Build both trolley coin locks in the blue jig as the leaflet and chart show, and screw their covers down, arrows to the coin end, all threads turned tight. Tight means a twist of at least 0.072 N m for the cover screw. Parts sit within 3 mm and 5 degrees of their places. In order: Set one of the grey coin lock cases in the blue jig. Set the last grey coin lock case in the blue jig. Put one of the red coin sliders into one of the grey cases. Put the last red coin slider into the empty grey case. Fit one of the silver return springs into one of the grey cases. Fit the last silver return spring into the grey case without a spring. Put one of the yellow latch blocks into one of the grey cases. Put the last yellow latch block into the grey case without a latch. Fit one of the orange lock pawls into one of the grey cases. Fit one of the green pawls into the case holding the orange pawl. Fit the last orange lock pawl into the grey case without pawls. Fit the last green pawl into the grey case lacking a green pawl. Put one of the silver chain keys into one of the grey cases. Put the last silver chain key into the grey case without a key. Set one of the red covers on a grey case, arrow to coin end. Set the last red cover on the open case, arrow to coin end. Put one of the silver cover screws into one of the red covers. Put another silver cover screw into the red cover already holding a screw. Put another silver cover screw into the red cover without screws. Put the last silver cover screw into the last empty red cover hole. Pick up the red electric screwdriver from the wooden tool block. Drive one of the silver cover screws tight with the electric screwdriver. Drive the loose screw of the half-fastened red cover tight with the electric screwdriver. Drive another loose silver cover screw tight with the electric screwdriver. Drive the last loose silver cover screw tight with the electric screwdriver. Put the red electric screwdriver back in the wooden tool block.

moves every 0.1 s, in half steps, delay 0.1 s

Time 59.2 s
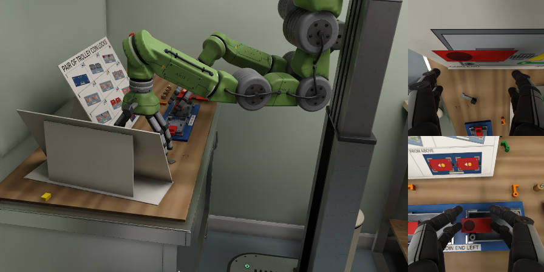C524 R483632630448585507513500599048t518468647i518532647m482536647r482464647e590594638 L464620514500600500404500529126t518574647i518426647m482426647r482574647e535583531

Rm500474493r500527493
Rm500473493r500527492
Rm500472493r500528492
Rm500472492r500529492
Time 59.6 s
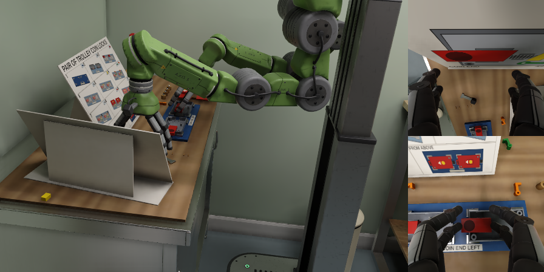C524 R483632630448585506513500599048t518468647i518532647m482535647r482465647e590594638 L464620514500600500404500529126t518574647i518426647m482426647r482574647e535583531

R502500502m500477494r500524493
R502500504
hold
Rr500525493
